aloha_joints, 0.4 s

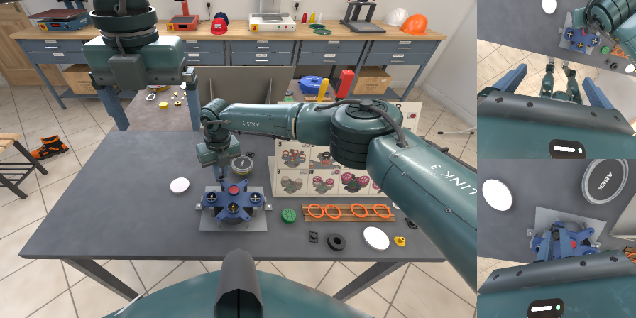R joints 85 -5 -105 53 -85 75 -146, 524 54 96, 0 0 -100, 42 -91 0, 14. L joints 119 38 -94 107 -64 97 -110, 395 131 373, 0 0 -100, 0 -100 0, 110. Torso joints 499. Base. Head 0 45. Camera 111 0 570, 71 0 -70, 0 -100 0
[2.075, 0.658, -1.635, 1.862, -1.118, 1.689, -1.923, 1.00, 1.476, -0.086, -1.834, 0.931, -1.489, 1.308, -2.553, 0.13, 0.499, 0.000, 0.000, 0.000, 0.000, 0.780]

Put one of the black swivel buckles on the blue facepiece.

[2.075, 0.659, -1.635, 1.862, -1.118, 1.689, -1.923, 1.00, 1.471, -0.085, -1.836, 0.931, -1.492, 1.303, -2.552, 0.08, 0.499, 0.000, 0.000, 0.000, 0.000, 0.780]
